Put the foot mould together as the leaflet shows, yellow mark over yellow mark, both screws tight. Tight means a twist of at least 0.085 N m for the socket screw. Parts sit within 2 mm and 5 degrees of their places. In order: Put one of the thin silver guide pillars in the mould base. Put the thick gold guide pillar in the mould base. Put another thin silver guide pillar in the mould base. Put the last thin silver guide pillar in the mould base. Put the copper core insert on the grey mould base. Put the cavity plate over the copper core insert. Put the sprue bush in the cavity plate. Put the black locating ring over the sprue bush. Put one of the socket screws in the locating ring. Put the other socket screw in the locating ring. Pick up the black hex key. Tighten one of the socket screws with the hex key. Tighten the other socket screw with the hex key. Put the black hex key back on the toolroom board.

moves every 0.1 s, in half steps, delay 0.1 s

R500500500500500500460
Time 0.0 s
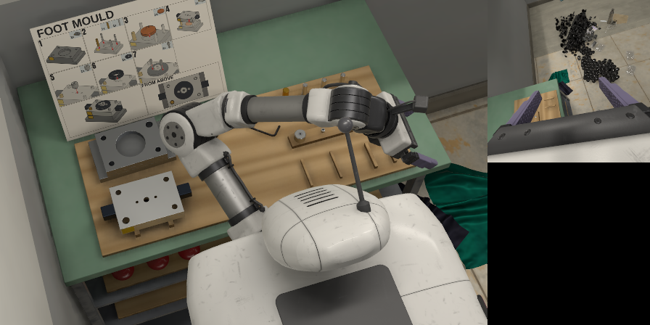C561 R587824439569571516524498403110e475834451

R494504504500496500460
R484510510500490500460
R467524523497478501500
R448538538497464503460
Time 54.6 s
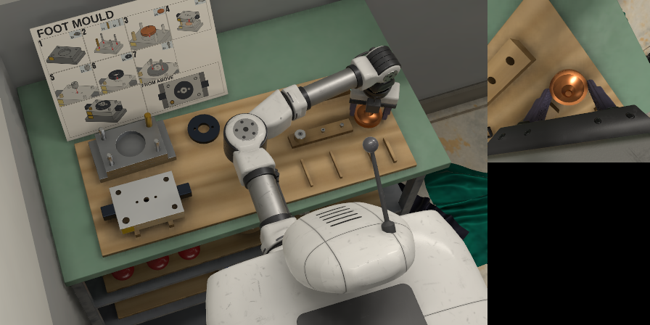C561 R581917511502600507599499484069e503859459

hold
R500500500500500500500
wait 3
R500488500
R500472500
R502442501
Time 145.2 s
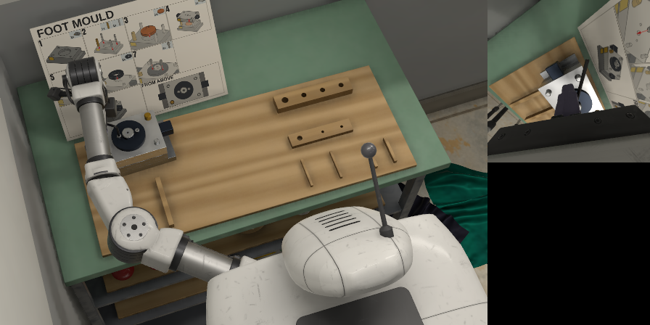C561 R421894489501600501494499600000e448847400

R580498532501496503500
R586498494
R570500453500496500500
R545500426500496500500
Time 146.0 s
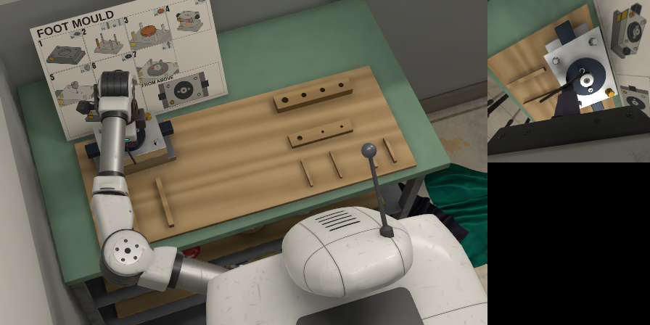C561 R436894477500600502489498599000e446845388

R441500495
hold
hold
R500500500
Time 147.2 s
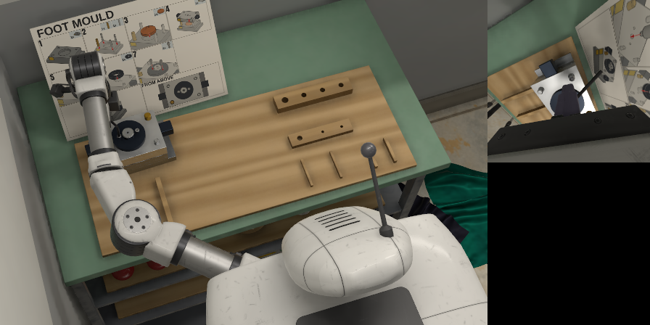C561 R423894492501600501488499599000e450846404

R586498501e491500476
R578498462
R548500429
R515500415
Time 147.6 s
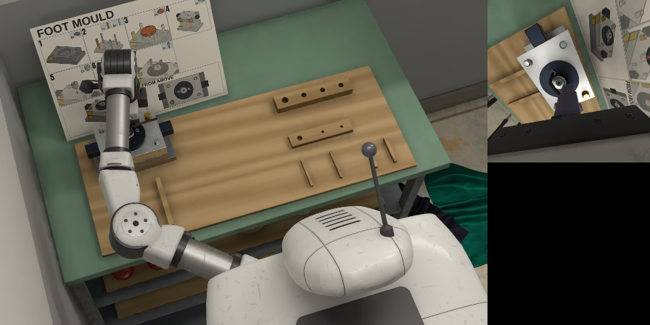C561 R439894490500600501488499599000e449846402

R472500417
R439500434
R416500473
R412502511
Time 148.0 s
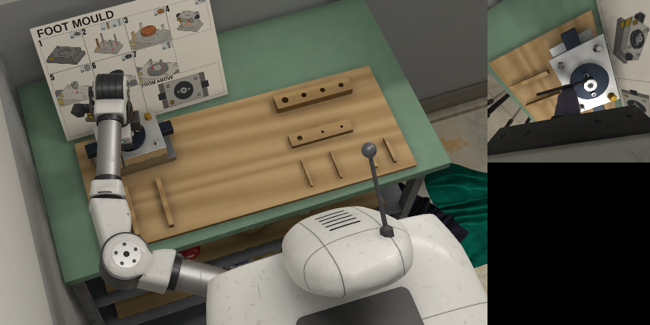C561 R433894476500600502488498599000e446846387

R432500554
R460500577
R503500587
R540500578
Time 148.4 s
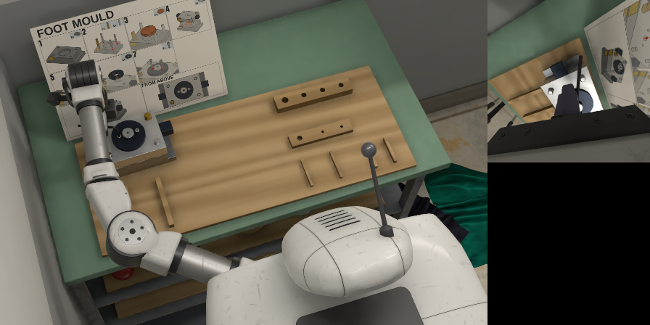C561 R421894487501600501488499599000e448847398

R574500549
R588500514
R579498469
R558498437
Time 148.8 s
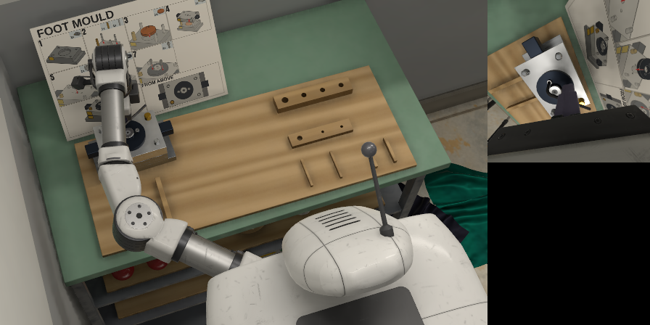C561 R435894494500600501488499599000e450846406

R521498416
R490500415
R481500441
hold
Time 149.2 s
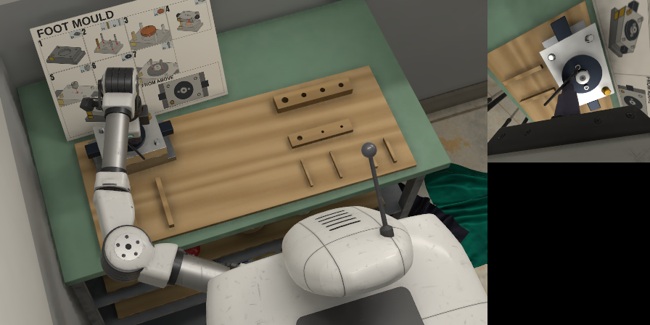C561 R438894479500600502488498599000e446845390

hold
R500502500
hold
hold
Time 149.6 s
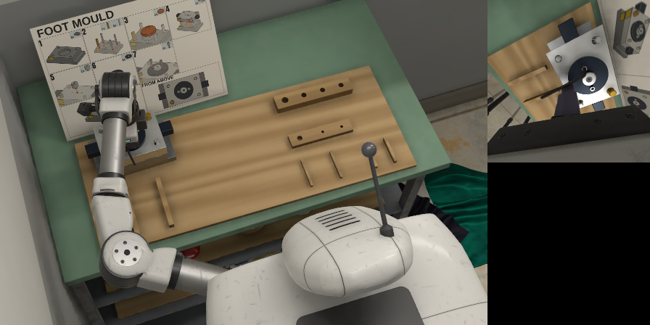C561 R438894477500600501488499599000e446845387

R463500492500500500520
R427500487
R410500506
R425500543
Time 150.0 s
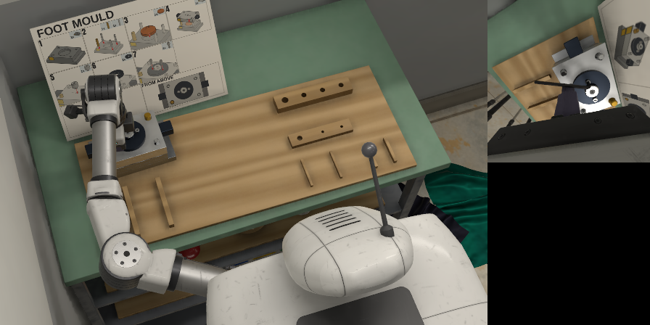C561 R429894476500600501488499599000e446845387

R459500575
R492500588
R535500581
R565500559
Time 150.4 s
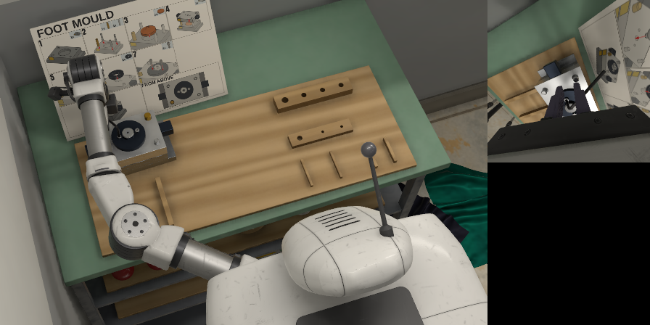C561 R422894490501600501488499599020e449847402

R584498519e499500497
R584498487
R555500478
R524498491
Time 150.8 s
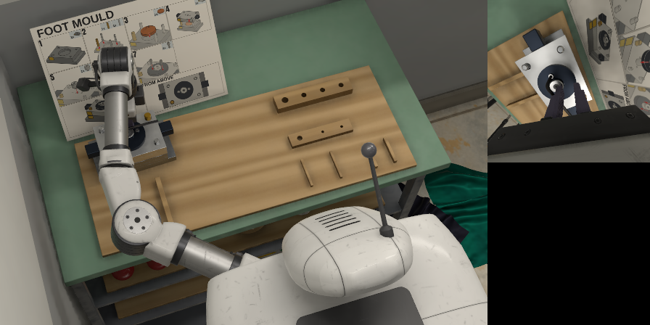C561 R438894493500600501488499599020e450847404

R504492501
R499482504
R499464504
R499454502499500502500
